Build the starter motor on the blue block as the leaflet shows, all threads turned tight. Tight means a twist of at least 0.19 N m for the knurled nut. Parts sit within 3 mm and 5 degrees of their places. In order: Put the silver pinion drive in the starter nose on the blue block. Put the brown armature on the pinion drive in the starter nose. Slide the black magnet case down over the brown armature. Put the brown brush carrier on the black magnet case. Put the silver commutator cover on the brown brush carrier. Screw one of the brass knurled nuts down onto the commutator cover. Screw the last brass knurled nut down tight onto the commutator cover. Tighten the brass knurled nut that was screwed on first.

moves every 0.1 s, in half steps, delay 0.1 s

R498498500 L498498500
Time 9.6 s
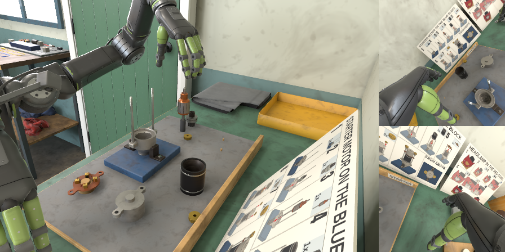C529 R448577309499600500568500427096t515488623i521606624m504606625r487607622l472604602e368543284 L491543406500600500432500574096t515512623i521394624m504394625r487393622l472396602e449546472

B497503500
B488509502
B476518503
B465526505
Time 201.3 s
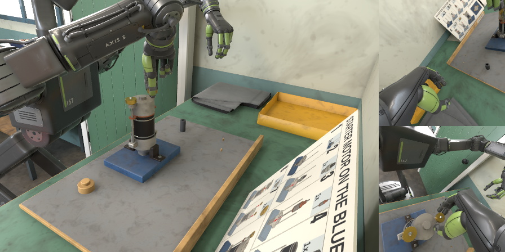C529 R478558405499600500484500599030t515524625i524569625m506570625r490540566l478539559e424539354 L524548484500600500444500583032t515477625i524430625m506429625r490460566l478461559e460523554

Rt500506500i500494500m500494500
R500498500500502498500i500489500m500489500
R498498501500504498500t500506500i500495500m500495500
R496498499500510498500t500505500i499500500m500501499
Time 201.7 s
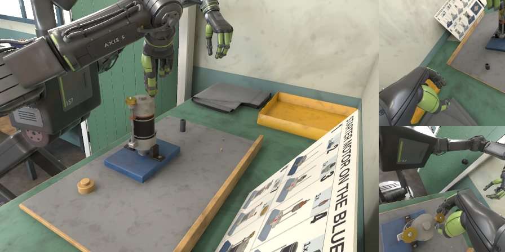C529 R478558406499600500484500599020t515529625i525563626m506566627r490540566l478539559e424539354 L524548484500600500444500583032t515477625i524430625m506429625r490460566l478461559e460523554

R497498495500520498500t500501499i499499499m500499498
R497498497500550500500t501508497i499493498m500491497r500500499
R496498499500580500500t502516494i499488497m499487496r500500497l501500498e439488465
R496498499500596498500t502522492i498486496m499485495
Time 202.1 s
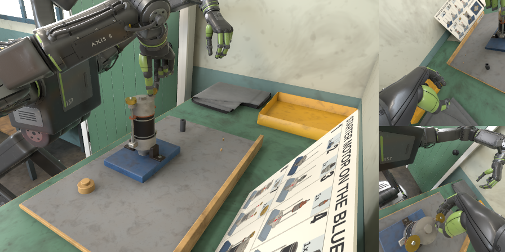C529 R478558406499600500512500599017t515532624i524562625m507566626r490541565l478539559e419539351 L524548484500600500444500583032t515477625i524430625m506429625r490460566l478461559e460523554

R496498499500600498500r500500497l501501497
R499496498500600500500t504521493r500500497e437470487
R499496498500600500500l501500498
R498496500500600498500r500500497l500500498
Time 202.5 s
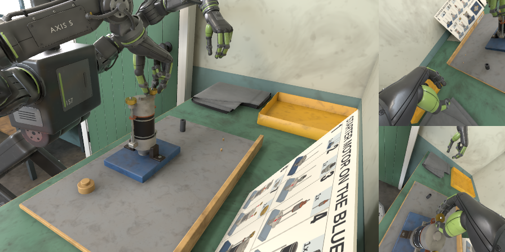C529 R477558406499600500575501566015t514533624i525561626m506565626r490541561l479540556e405534345 L524548484501600500444500583032t515477625i524430625m506429625r490460566l478461559e460523554

R498498500500600498500e473442526
R498498500500600500500r500501497l500500498
R498496500500600500500e499426557
R498498500500600500500r499501498l500501498
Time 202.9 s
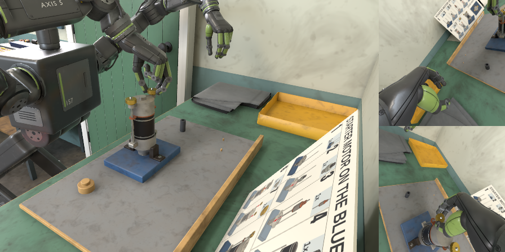C529 R478559406499600500600501497015t515533624i525561626m506564626r491541558l479540553e399522351 L524548484500600500444500583032t515477625i524430625m506429625r490460566l478461559e460523554

R498498500498602500500
R499498498498600500500e529438591
R499498498500600500500r500501499l500501499
R499496498500600500500
